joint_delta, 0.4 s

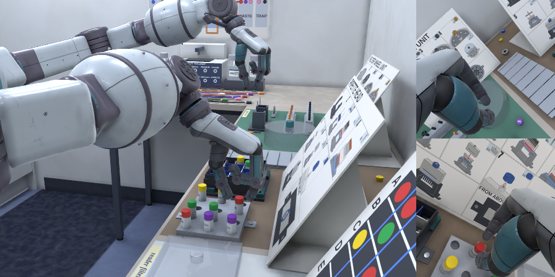R joints 133 13 -93 97 55 -86 89, 780 169 63, 6 0 -100, 100 -5 6, 12, tips 21 35 153, 23 81 155, 9 54 93. L joints -18 100 71 80 103 -72 -16, 722 674 201, -1 0 -100, -97 25 1, 1, tips 21 -42 153, 24 -73 155, 9 -55 93. Torso joints 281. Camera 906 -564 407, -24 92 -30, 97 25 0

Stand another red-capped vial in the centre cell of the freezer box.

R493499497501492503504500t500500501i499501500m500500500 L500500500500500500500499t500500500i500500500m500500500
